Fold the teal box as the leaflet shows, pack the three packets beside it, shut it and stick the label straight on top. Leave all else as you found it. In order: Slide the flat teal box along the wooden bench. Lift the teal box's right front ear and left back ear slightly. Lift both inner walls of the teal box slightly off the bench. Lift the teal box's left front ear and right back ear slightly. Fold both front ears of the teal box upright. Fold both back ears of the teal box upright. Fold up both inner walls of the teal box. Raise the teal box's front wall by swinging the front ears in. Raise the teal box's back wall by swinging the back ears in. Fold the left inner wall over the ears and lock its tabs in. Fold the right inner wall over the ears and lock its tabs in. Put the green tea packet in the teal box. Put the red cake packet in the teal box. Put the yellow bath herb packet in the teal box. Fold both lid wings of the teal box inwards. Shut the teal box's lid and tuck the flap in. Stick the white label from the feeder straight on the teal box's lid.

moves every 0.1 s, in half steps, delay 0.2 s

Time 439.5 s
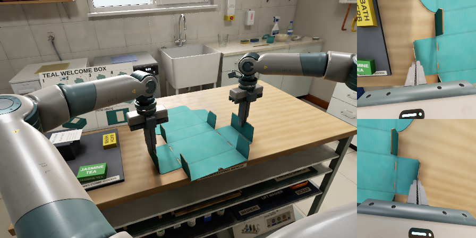C530 R564619437501600501592499539002e635547390 L472618397500600500592500539002e418544333

R458418478510500474500 L545420514490500526500
R442420471511500475500 L559422520490500526500
R434434468510500476500 L568432524490500524500
R444456474506500483500 L556456522493500516500
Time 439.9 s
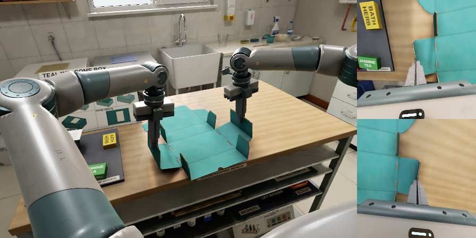C530 R560608435517598508591481538002e624538390 L476608400483598493591518538002e431534340

R465478483501500493514 L536478512497500506514
R490492494496500505500 L510494501503500494500
R511492503491500517525 L489492492506500483530
R532462507486500536500e581506493 L471462482515500466500
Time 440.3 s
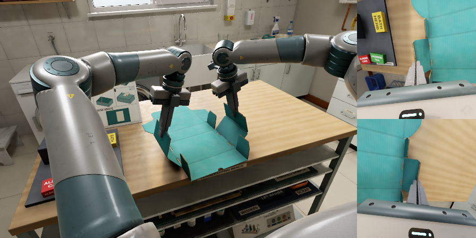C530 R554603432525596511589472537016e614534389 L483602402475596489589527537002e442531346

R543434499482500549512 L468434467522500453540
R538438458491500546500 L501438444526500460540e395490410
R524462411504498532500 L545462420525500479500e436478431
R508500376515498519500 L583500407523500496500e482470464
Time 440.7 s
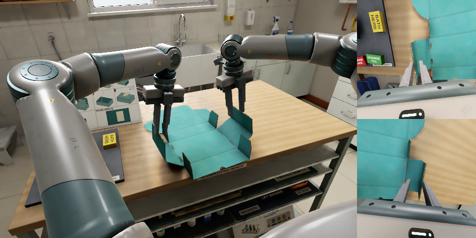C530 R558598433508600503592491539044e630534387 L479597400492600497592509539044e426531335

R498528366520500512500 L599528408522500506500
R487558374520500512500 L599560424523500508500
R478580391519500510500 L590578440521500509500
R480568424514500508500 L565568461515500506500
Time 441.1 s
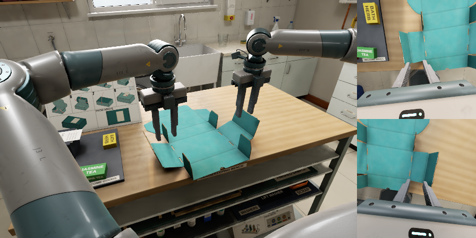C530 R560597416496599511592499539044e644533382 L490597386495599511592500539044e425526330

R487544457
R494516481
hold
hold
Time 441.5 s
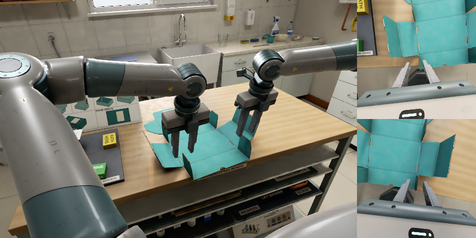C530 R557607405492598519592500539044e647536382 L500606381492598519592500539044e429526334

L501500497
R500504500503500501500 L502504499503500501500
R498536505515500506500 L504534507515500506500
R498572513529500511495e517536506 L506568515530500513496
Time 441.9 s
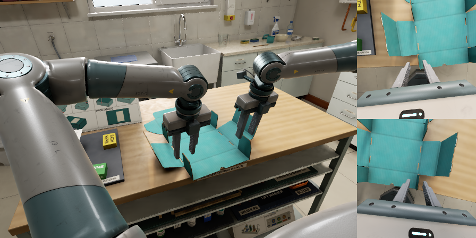C530 R557607404492598519592500539044e647536382 L501607380492598519592500539044e429527334

R498602517541500516500 L507596521540500519500
R498608517542500518489 L508602523543502519488
R496578509531500515500 L509574516533502514500e542530545
R497542502519500510472 L507540508520502507472e524518526
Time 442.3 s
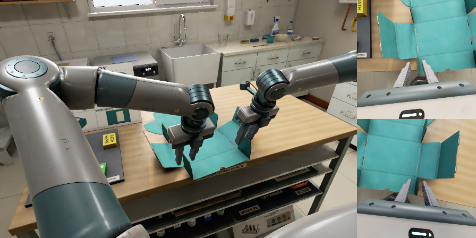C530 R557620407486592536592499538028e650543384 L501619383484592536592501539028e434530340

L503514501e510506510
R499504498500500500500 L497504499499500498500
R496504500482502492500 L492504507482502492500
R492502502464506486500 L485502515462506485500
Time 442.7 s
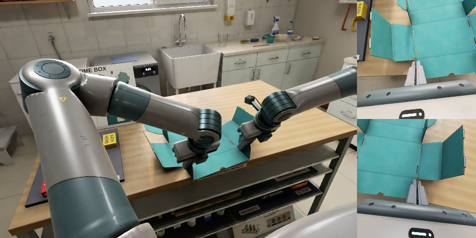C530 R556625408482589543592500538002e651547384 L502624385482588543592500538002e437532343

R490498506447510479500 L480498525444508478500
R487496505439510477500 L477496529438510475500
R489498504451508482500 L480498522450506480500
R492500502465506487500 L487502514470504487514
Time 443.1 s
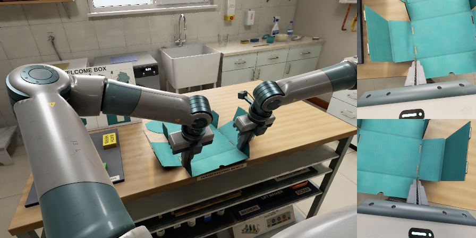C530 R555624408491597523594500535002e644545386 L501623388491597523594501535002e431535341

R495502503464502486500e450504517 L492502507
R496502505451500482500 L495498507499500498500
R495502507437500478500 L496492509505500502500
R493502508432500476500 L493494513509500504500
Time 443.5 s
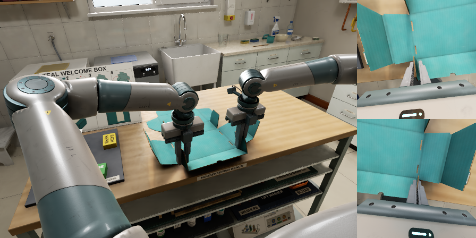C530 R554623410501600498594499534002e637544389 L499623390496599511594500533016e430538341

R493504508432502476500 L494496515509500504500
R493506508437502478500 L495496512508500502493
R493506504454502484500 L498498508
L499500503503500501489
